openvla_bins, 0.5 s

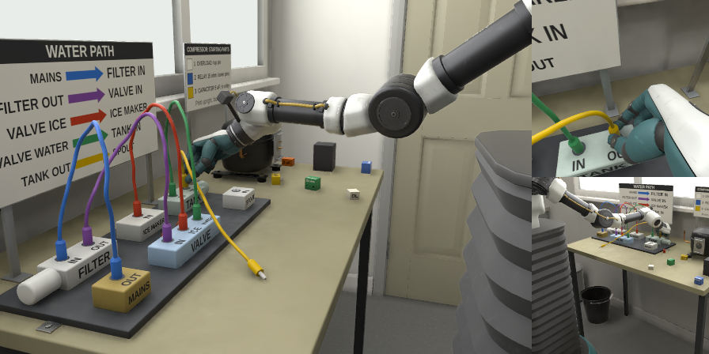R -176 1 1080, -49 84 -21, -66 -21 72, 0, tips 17 37 123, 16 58 125, 7 45 63, -10 43 56, -22 42 51. Base. Camera 353, 0 -97 -26

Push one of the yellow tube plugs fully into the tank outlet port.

130 129 129 128 128 128 0 128 128 128 128 128 128 128 128 128 128 128 128 128 128 128 128 128 128
